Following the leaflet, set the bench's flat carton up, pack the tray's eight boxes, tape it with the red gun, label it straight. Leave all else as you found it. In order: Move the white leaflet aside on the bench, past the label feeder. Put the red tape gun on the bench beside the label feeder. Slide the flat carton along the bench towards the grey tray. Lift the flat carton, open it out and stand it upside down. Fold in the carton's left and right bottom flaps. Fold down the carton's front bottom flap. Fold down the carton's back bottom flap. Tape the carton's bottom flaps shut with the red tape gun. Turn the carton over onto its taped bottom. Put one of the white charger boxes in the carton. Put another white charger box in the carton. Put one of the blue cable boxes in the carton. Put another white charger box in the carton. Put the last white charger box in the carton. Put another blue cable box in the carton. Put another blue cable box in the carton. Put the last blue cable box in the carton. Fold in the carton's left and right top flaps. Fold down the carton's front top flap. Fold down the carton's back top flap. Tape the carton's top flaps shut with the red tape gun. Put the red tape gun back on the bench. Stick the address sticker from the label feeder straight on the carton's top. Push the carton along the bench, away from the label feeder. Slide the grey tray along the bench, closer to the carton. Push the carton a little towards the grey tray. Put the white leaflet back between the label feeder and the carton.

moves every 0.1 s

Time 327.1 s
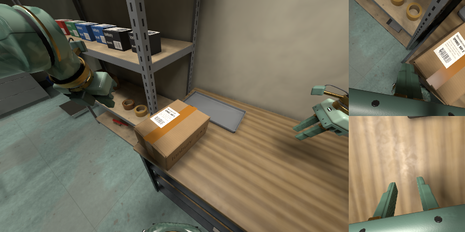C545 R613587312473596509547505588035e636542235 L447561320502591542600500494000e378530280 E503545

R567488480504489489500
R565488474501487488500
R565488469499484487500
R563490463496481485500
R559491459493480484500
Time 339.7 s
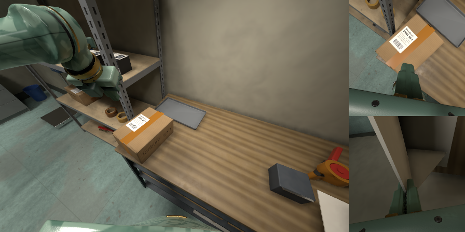C545 R673569235516576438547550573003e622495220 L448562330502591542600500494000e380523281 E503545

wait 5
R499499499
hold
hold
hold
B501502500
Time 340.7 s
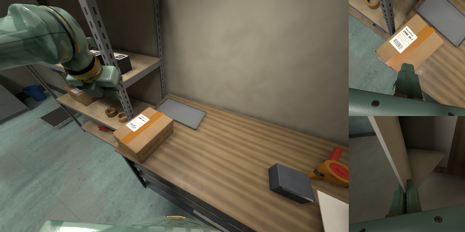C545 R673569235516576438547550573003e622495220 L448562330502591542600500494000e380523281 E503545

B504507502
R499498500 B508515505
B512523508
B516531510
B519538512
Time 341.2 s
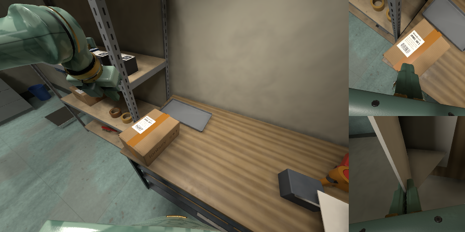C545 R673569235516577438547550573003e620495221 L448562330502591542600501495000e377523282 E503545

B523545514
B526551515
B528556517
B529559518
B531562519
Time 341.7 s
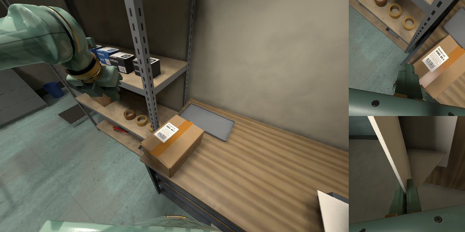C545 R674569235516576438547550573003e622495219 L448562330502591542600500495000e380523281 E503545

R499499499500500501500 B532563520
B532564520
B531563520
B531562519
B530559518
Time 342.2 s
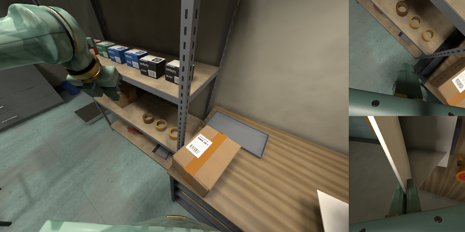C545 R673569235516577438547550573003e622495219 L448562330502591542600500494000e380523281 E503545

B528554517
B525549515
B522544513
R501499498 B518537511
B515529510
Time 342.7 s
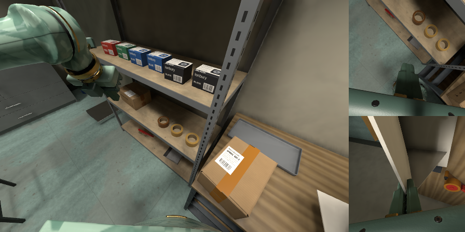C545 R674569235516577438547550573003e623495219 L448562330502591542600500494000e380523281 E503545

B511521507
B507513504
hold
hold
hold
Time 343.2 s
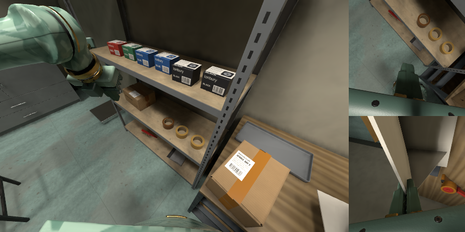C545 R674569235516577438547550573003e623495219 L448562330502591542600500494000e380523281 E503545

E491500
E468500
E436500
E402500
E375500
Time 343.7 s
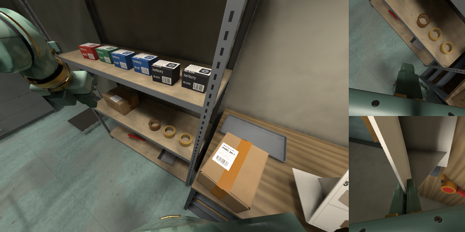C545 R668569272528577443530550581003e621495246 L427562317493591541599500516000e371523255 E491545

E359500
E357500
E368500
E392500
E426500
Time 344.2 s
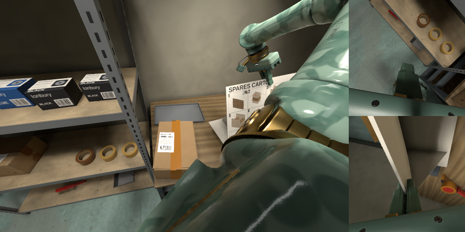C545 R597569372559577475470550581003e579495322 L386562249468591527564500576000e384523165 E450545

hold
hold
hold
hold
hold
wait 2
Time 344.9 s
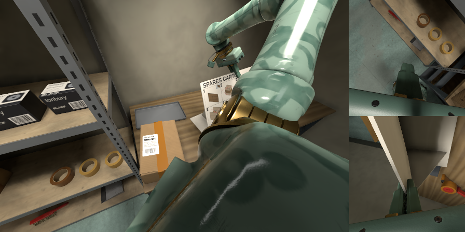C545 R576569385562577484459550576003e565495332 L384562233464591522553500585000e393523150 E442545

R495511496
R492524493
R492534493
R495539495
R498541497
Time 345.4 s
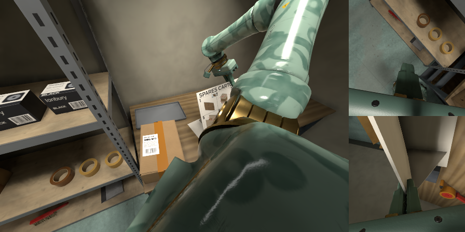C545 R573583383562577484459549577003e566500336 L384562233464591522553500585000e394523150 E442545

R499538498
R500528499
R500518499
R500510499
R500505499
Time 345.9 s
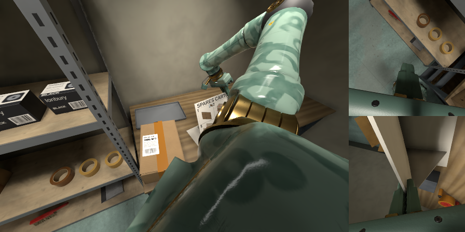C545 R573597382562577483459550576003e566509341 L384562233464591522553500585000e393523150 E442545

R500502500
hold
hold
R500499500499500500500
hold
hold
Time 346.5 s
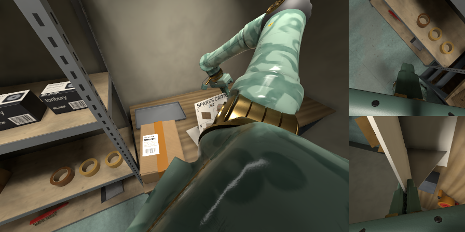C545 R573597382561577483459550576003e566509341 L384562233464591522553500585000e394523150 E442545

hold
R500500499500500500540 L500500499500500500540
R500500499500500500540 L500500500500500500540
R500500499500500500540 L500500500500500500540
R500499500500500500525 L500499500500500500533
hold
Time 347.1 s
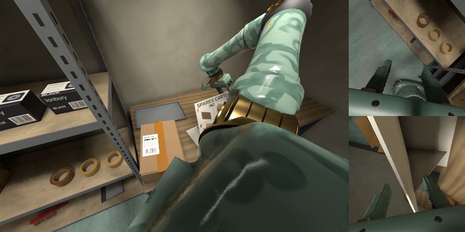C545 R573597382561577483458550576060e566509341 L384562233464591522553500585060e394523150 E442545

hold
hold
R496496500501500499500
R491490501
R485482503
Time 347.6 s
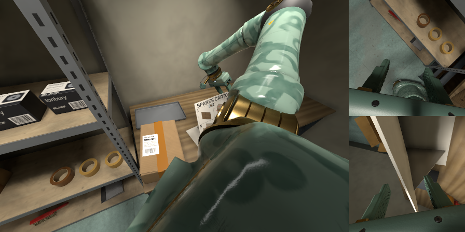C545 R571595382562577483459550576060e565508341 L384562233464591522553500585060e393523150 E442545

R481476505
R479472505
R480468505
R483463504
R485459503500500500500
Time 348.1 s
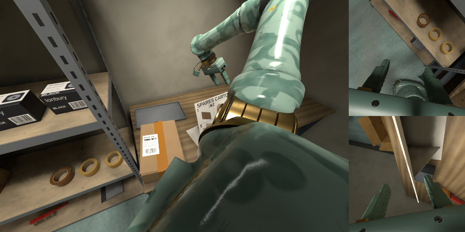C545 R560577385562577484459550576060e560501340 L384562233464591522553501585060e393523150 E442545

R488463502
R491471502
R496483501
R499494500 L501500500
hold
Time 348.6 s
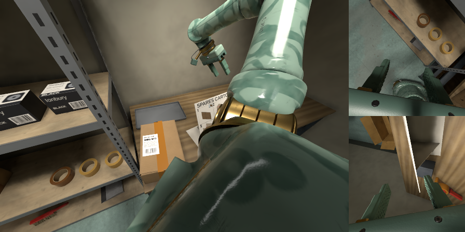C545 R557567386562577484459550576060e556495337 L384562233464591522553500585060e393523150 E442545

hold
hold
hold
hold
hold
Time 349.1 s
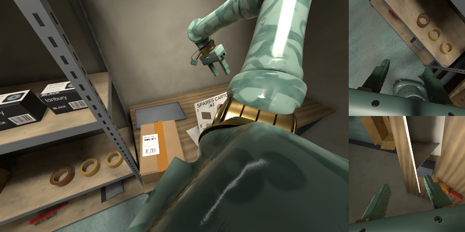C545 R557567386562577484459550576060e556495337 L384562233464591522553500585060e394523150 E442545

hold
hold
hold
hold
hold
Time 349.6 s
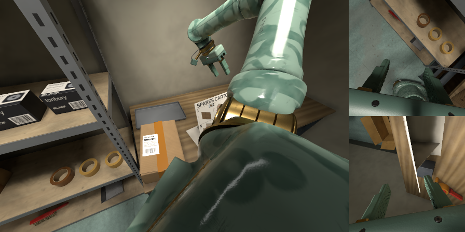C545 R557567386562577484459550576060e556495337 L384562233464591522553500585060e393523150 E442545

done
